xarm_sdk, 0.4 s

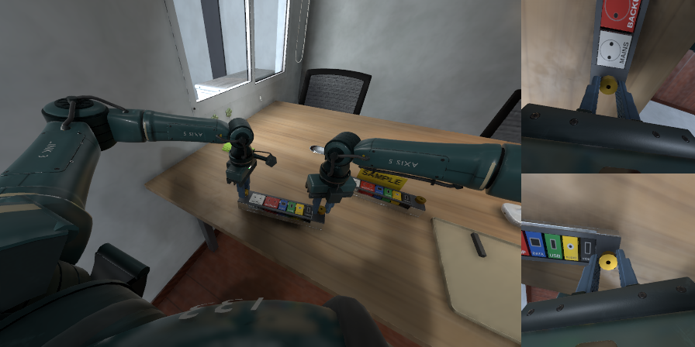R 478 3 817, 1 0 -100, 44 -90 0, 26. L 452 247 815, 0 1 -100, -100 -4 0, 25. Base. Head 24 40. Camera 107 34 1228, 70 31 -64, 41 -91 0
right.set_servo_cartesian([477.8, 2.8, 816.8, 179.8, -0.6, 26.3])
right.set_gripper_position(201)
left.set_servo_cartesian([452.1, 247.1, 815.0, 179.8, 0.5, -87.8])
left.set_gripper_position(193)
base.move(0.0, 0.0, 0.0)
head.move(23.9, 40.1)

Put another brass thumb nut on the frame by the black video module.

right.set_servo_cartesian([478.7, 3.3, 815.7, 179.8, -0.5, 26.3])
right.set_gripper_position(0)
left.set_servo_cartesian([452.4, 247.2, 813.1, 179.9, 0.5, -87.8])
left.set_gripper_position(3)
base.move(0.1, -0.2, 0.0)
head.move(23.8, 40.1)
